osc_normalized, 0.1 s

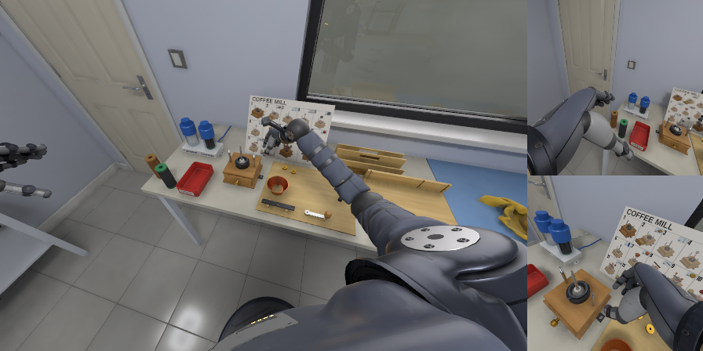R 653 -274 177, 18 41 -89, 92 -38 1, 21, tips 15 21 124, 15 71 125, 6 44 74, -10 40 66, -22 39 59. L 541 295 402, 28 -70 -65, -95 -12 -28, 96, tips 15 12 123, 21 -106 124, 4 -106 125, -13 -107 122, -28 -104 102. Base. Head -24 49. Camera 121 -32 672, 60 -27 -75, -41 -91 0

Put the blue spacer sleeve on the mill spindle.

[-0.074, -0.120, -0.037, -0.001, -0.002, -0.060, 0.67, 0.000, -0.024, 0.006, 0.000, 0.022, 0.006, 0.000, -0.006, 0.006, 0.000, 0.000, 0.012, 0.000, 0.000, 0.000, 0.000, 0.000, 0.000, 0.000, 0.000, 0.000, -1.00, 0.000, 0.000, 0.000, 0.000, 0.000, 0.000, 0.000, 0.000, 0.000, 0.000, 0.000, 0.000, 0.000, 0.000, 0.000, 0.000, 0.000, 0.000, 0.000, 0.000]
